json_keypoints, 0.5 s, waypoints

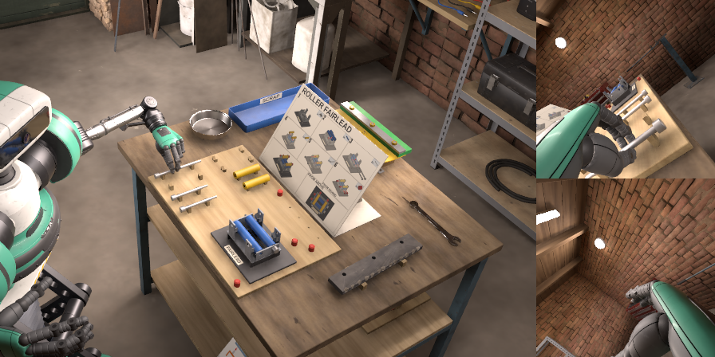R 317 -368 574, 64 76 12, 75 -65 11, 96, tips 15 -12 123, 21 106 124, 4 106 125, -13 107 122, -28 104 102. L 259 592 37, 37 -34 -86, -56 66 -50, 5, tips 15 -37 124, 23 -57 126, 6 -57 125, -9 -40 59, -21 -39 54. Base. Camera 645 -966 1417, -4 75 -66, 99 12 8
{"right": {"points": [240.2, -458.6, 559.9, 273.4, -329.8, 567.9, 360.5, -405.3, 581.0], "thumb": [14.9, -12.0, 123.1], "index": [21.1, 105.6, 124.2], "middle": [3.9, 106.3, 125.3], "ring": [-12.5, 106.7, 121.6], "little": [-28.2, 104.4, 102.2]}, "left": {"points": [215.1, 633.7, 141.0, 252.4, 600.5, 31.1, 266.2, 584.0, 43.6], "thumb": [14.9, -37.3, 124.2], "index": [23.0, -57.2, 125.5], "middle": [5.9, -57.2, 125.4], "ring": [-9.5, -39.7, 58.9], "little": [-21.1, -39.4, 53.7]}, "base": [0.0, 0.0, 0.000]}

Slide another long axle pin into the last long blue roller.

{"right": {"points": [240.1, -458.8, 559.8, 273.4, -330.0, 567.8, 360.5, -405.5, 581.0]}, "left": {"points": [236.0, 611.3, 189.1, 274.6, 576.6, 80.5, 285.7, 563.4, 90.5], "thumb": [17.0, -53.8, 118.5], "index": [21.7, -49.1, 122.6], "middle": [5.4, -49.9, 122.4], "ring": [-10.5, -41.5, 56.9], "little": [-21.0, -40.4, 52.3]}, "base": [-0.1, -0.1, 0.000]}
